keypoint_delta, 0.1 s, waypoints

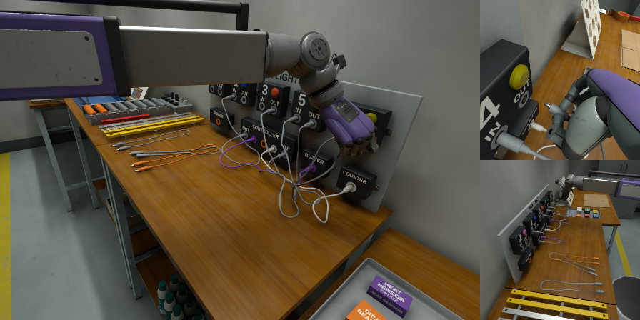R 260 215 490, 27 88 38, 64 14 -76, 0, tips 20 37 104, 19 57 102, 7 33 70, -7 29 63, -17 31 56. Base. Camera 390, 3 46 89, 100 -6 0

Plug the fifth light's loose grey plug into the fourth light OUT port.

R509502509501500498501500498t503526477i505480482m500499500r500500499l501500501 B500500500
